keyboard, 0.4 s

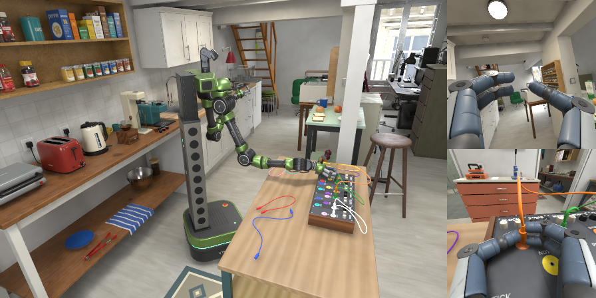R 645 792 1396, 81 18 -55, -54 -11 -83, 3, tips 0 -9 127, 12 11 130, -12 11 130. L 177 429 2467, 50 -51 70, 86 22 -46, 21, tips 0 20 130, 12 -18 131, -12 -18 131. Base. Camera 877, -2 39 92, 100 5 0

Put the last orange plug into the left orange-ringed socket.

R> a1 f9 w1 x3 L> a1 w1 x1
